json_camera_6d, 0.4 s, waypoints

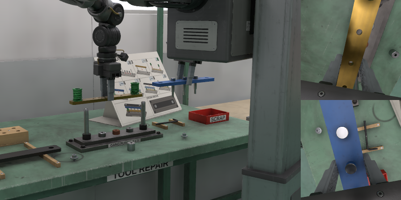R 129 -72 1691, -15 99 8, -60 -16 79, 46. L -149 -13 1543, -1 98 18, 59 15 -79, 34. Base. Camera 1293, 1 -98 -19
{"right": {"position": [0.129, -0.072, 1.691], "rotation": [-0.789, -0.070, -0.610, -0.596, -0.156, 0.788], "gripper": 0.046}, "left": {"position": [-0.149, -0.013, 1.543], "rotation": [0.808, -0.103, 0.580, 0.589, 0.152, -0.794], "gripper": 0.034}, "base": [0.000, 0.000, 0.000]}

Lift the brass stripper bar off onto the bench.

{"right": {"position": [0.130, -0.076, 1.689], "rotation": [-0.789, -0.070, -0.611, -0.596, -0.157, 0.788], "gripper": 0.036}, "left": {"position": [-0.199, 0.011, 1.589], "rotation": [0.806, -0.102, 0.583, 0.592, 0.157, -0.790], "gripper": 0.000}, "base": [0.000, 0.000, 0.000]}
